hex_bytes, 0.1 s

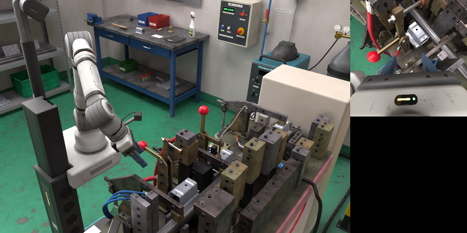R -104 671 853, 52 84 13, 26 -1 -97, 68. Base. Camera 1933, 1 51 86, 100 -2 0

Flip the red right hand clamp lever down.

78B76A7DD78181C8AF60D800800800
